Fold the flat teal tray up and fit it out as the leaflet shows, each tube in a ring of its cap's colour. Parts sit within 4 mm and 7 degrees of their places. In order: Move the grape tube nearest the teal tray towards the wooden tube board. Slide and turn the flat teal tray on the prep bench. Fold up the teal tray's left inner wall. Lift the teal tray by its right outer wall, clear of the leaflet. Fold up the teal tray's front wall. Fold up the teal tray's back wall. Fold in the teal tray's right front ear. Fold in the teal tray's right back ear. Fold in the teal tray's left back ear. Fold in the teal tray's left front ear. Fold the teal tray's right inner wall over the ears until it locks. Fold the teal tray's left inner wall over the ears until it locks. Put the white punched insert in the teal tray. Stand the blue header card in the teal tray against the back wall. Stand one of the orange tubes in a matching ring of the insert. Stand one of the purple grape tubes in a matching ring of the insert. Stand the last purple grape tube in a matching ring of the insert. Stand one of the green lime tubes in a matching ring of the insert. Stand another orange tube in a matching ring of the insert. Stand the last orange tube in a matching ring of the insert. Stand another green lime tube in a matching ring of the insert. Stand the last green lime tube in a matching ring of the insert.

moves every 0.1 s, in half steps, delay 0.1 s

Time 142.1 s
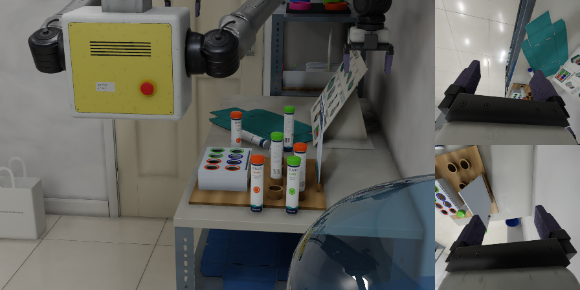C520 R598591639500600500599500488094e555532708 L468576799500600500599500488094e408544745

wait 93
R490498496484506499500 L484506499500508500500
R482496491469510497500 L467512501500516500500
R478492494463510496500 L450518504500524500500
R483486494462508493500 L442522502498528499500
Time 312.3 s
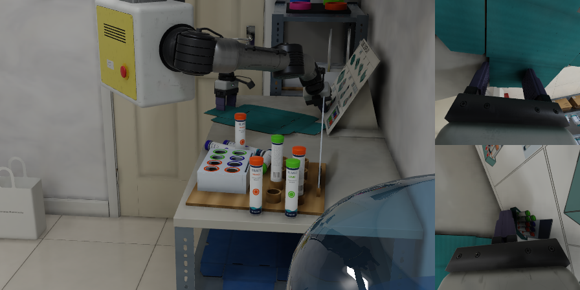C520 R600663796540582541591471470000e554598705 L507668817496600493444492417063e436590835

hold
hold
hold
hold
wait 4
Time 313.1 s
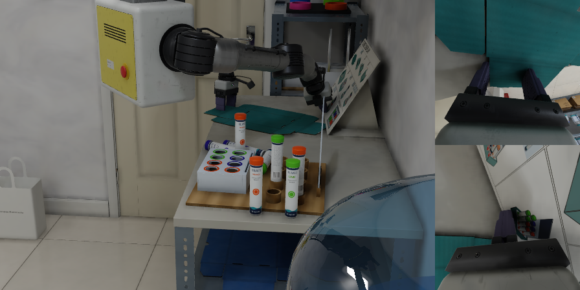C520 R600663797540582542591470471000e553598705 L507668817495600493444492417062e436590835

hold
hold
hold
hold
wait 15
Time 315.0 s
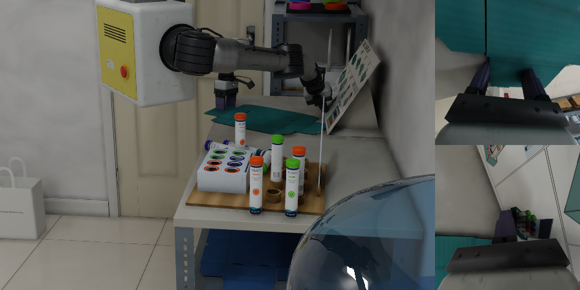C520 R600663797540582542591470471000e553598705 L507668817495600493444491417062e436590835

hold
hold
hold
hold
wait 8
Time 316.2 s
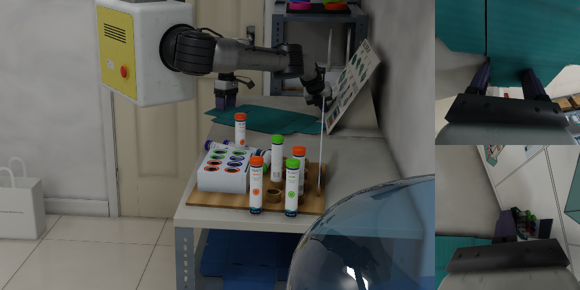C520 R600663797540581542591470471000e554598705 L506668817495600493444491417061e435590835

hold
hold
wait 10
L495510481495498504500
L491510476495496504500
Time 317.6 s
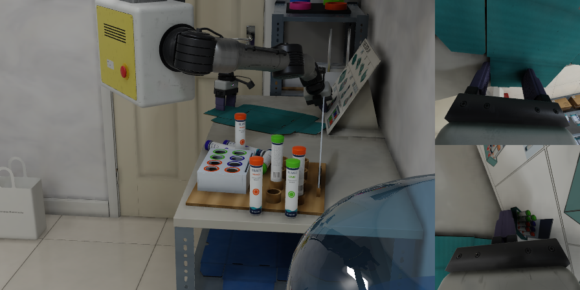C520 R600663797540582542591470471000e554598705 L506668816495600493445491417062e435590835

L490510475
L490510478
L492510479495500504500
L490510478495498504500
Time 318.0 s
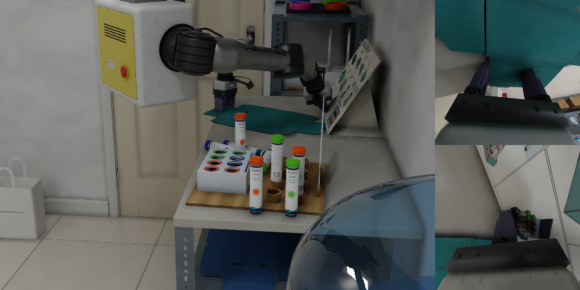C520 R600662796540582541591470471000e554598705 L505668815496600493447492416063e434591835

L490510478
L492510479
L492510479
L490510478494498506500
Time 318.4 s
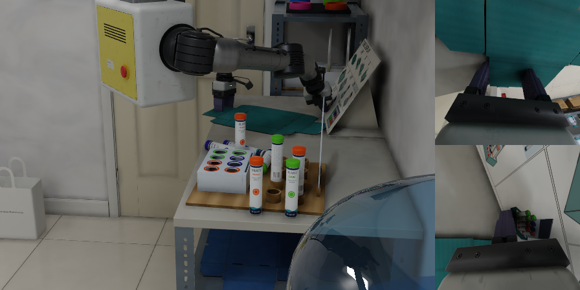C520 R600662796540582541591470471000e554598705 L505668814496600493447492415063e434591835

L491510476
L492510479
L492510479495500504500
L491510476
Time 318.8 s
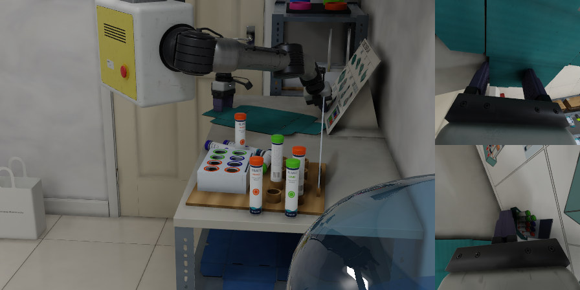C520 R600662796540582541591471470000e554598705 L504668813496600493449492414063e433591835

L491510476494500506500
L491510476492500505500
L491510476
L491510476495500504500
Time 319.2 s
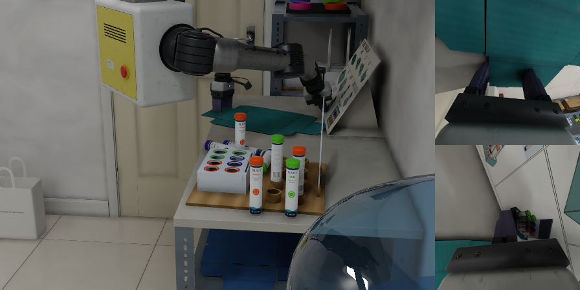C520 R600662796540582541591471470000e554598705 L503668811496600493450492414063e433591835

L491510476495498504500
L493510477
L493510477492500505500
L493510477492500505500
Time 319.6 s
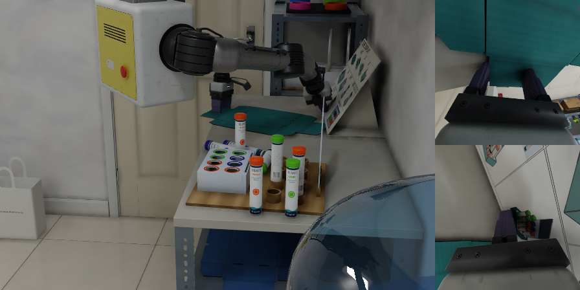C520 R600662796540582541591471470000e554598705 L502668810496600493451492413063e432591835

L491510476
L491510476495498504500
L491510476
L493510477
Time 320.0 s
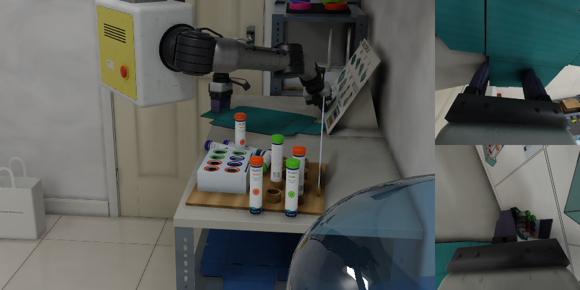C520 R600662796540582541591471470000e554598705 L501668809497600493453492412063e432591835

L493510477492500505500
L493510477
L491510476
L492510474493498503500
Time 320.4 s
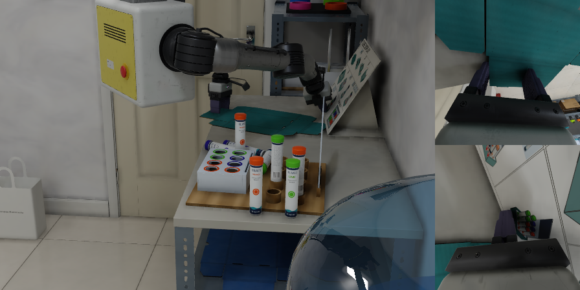C520 R600662796540582541591471470000e554598705 L501668808496600493453492412063e432591835

L492510474
L492510474
L493510477494500506500
L493510477494498506500
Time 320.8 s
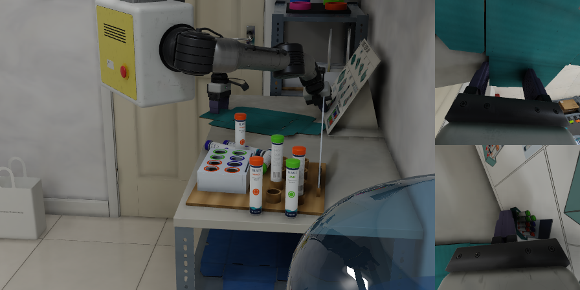C520 R600662796540582541591471470000e554598705 L500668807496600493454492411063e431591835

L492510474
L492510474
L492510474492500505500
L494510475
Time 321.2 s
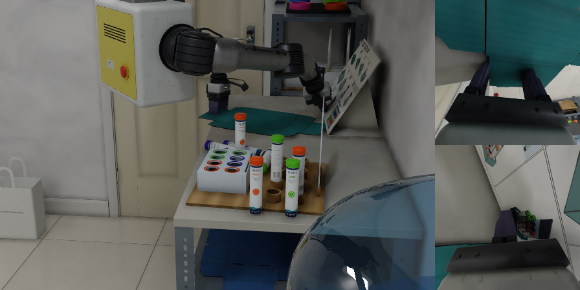C520 R600662796540582541591471470000e554598705 L499668805497600493456492411063e431591835

L492510474493500503500
L492510474
L494510475492500505500
L494510475
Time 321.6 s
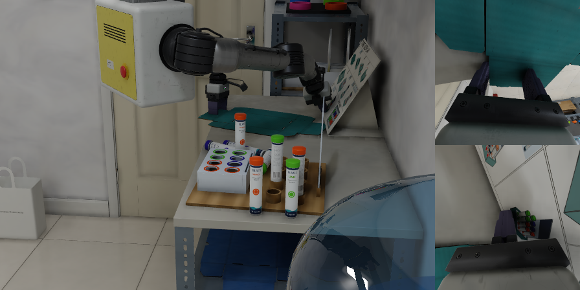C520 R600663796540582541591471470000e554598705 L499668804497600493457492410064e431591835

L492510474492498505500
L492510474
L492510474
L492510474493500503500
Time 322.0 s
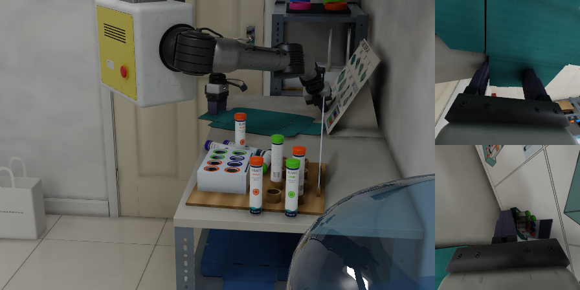C520 R600663796540582541591471470000e554598705 L498668803497600492458492410064e430592835

L494510472
L494510475492498505500
L494510475
L494510472
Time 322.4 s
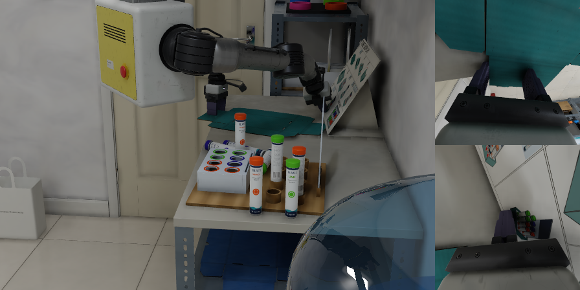C520 R600663796540582541591471470000e554598705 L498668802497600493459492409063e430592835

L494510472493500503500
L494510472
L496510476492498505500
L497510479
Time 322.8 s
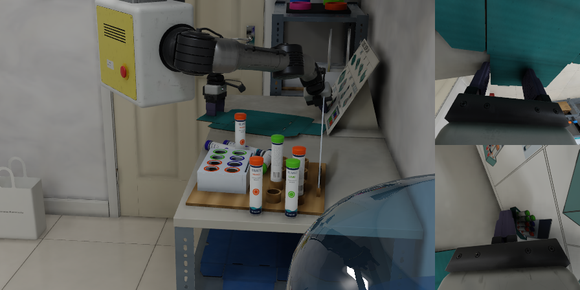C520 R600663796540582541591470470000e553598705 L496668800497600492461492409062e430592835

L497510479
R530500490 L498510480493500503500
L497510482
L497510482495498504500e504498500
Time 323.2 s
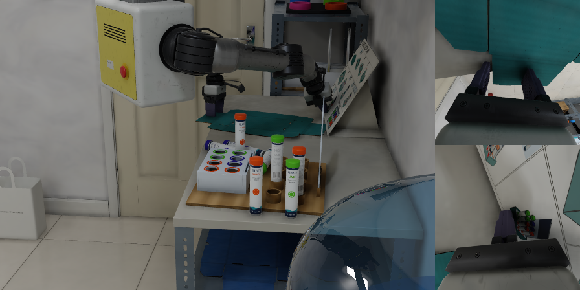C520 R600663796540582541591470471000e554598705 L496668798497600492461491408061e430592835

L498510480
L497510482
L497510482493500503500
L497510482
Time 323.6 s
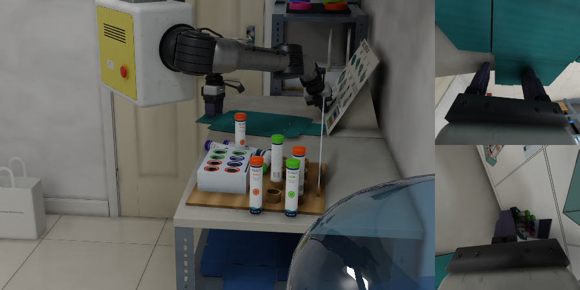C520 R600663796540582541591470471000e554598705 L495668797497600492462491408062e430592835

L498510480495498504500
L498510480
L498510480493498503500
L498510480
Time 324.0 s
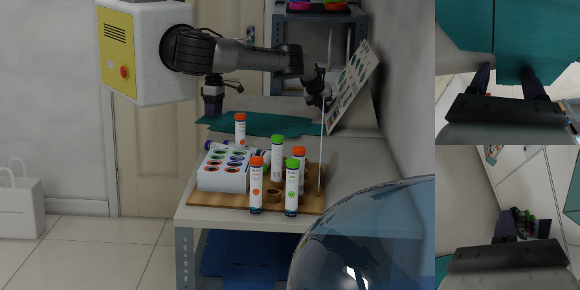C520 R600663796540582541591470471000e554598705 L495668796497600492464491407062e430592835

L498510480
L498510480493498503500
L498510480
L498510480
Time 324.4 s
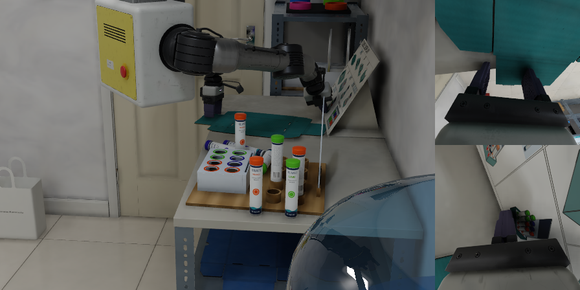C520 R600663796540582541591470471000e554598705 L494668794497600492465491407061e430592835

L498510480495498504500
L498510480
hold
hold
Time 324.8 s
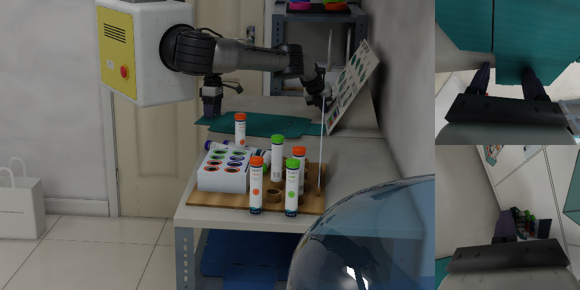C520 R600663796540582541591470471000e554598705 L494668793497600492466491406061e430592835

hold
hold
hold
hold
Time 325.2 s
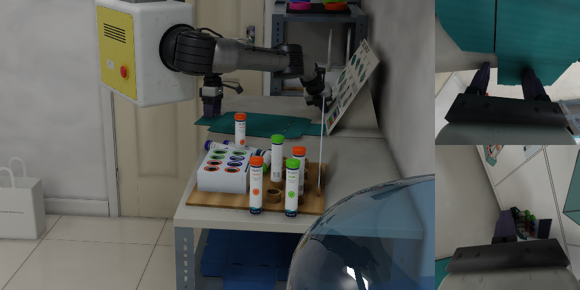C520 R600663796540582541591470471000e554598705 L494668793497600492466491406061e430592835

hold
hold
hold
hold
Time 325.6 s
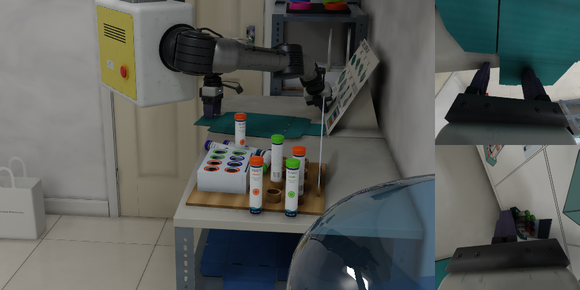C520 R600663796540582541591470471000e554598705 L494668793497600492466491406061e430592835

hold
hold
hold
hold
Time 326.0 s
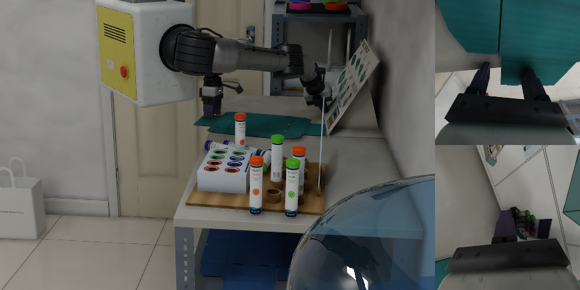C520 R600663796540582541591470471000e554598705 L494668793497600492466491406061e430592835

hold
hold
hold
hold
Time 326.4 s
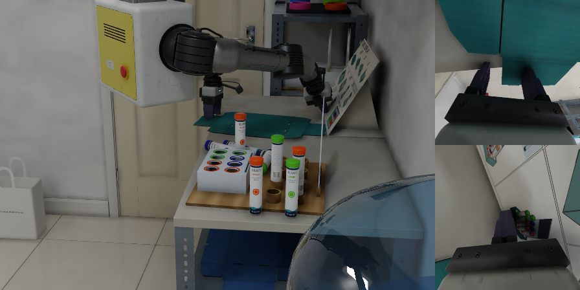C520 R600663796540582541591470471000e554598705 L494668793497600492466491406061e430592835

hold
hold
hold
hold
